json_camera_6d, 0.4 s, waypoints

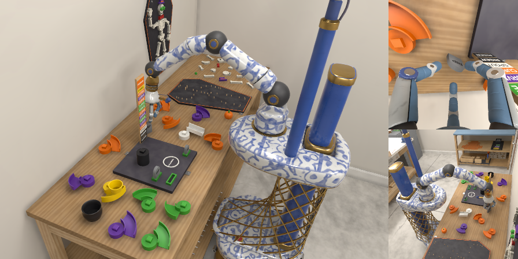R -226 -65 1592, -14 85 50, -72 26 -64, 53, tips 0 -34 147, 30 17 147, -30 18 147. Base. Camera 999, 5 -80 -59
{"arm": {"position": [-0.226, -0.065, 1.592], "rotation": [0.677, 0.451, -0.582, -0.724, 0.262, -0.639], "gripper": 0.053, "thumb": [0.000, -0.034, 0.147], "index": [0.030, 0.017, 0.147], "middle": [-0.030, 0.018, 0.147]}, "base": [0.000, 0.000, 0.000]}

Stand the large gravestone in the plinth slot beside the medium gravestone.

{"arm": {"position": [-0.225, -0.050, 1.604], "rotation": [0.673, 0.457, -0.582, -0.726, 0.261, -0.636], "gripper": 0.024, "thumb": [0.000, -0.019, 0.147], "index": [0.016, 0.010, 0.147], "middle": [-0.016, 0.009, 0.147]}, "base": [0.000, 0.000, 0.001]}
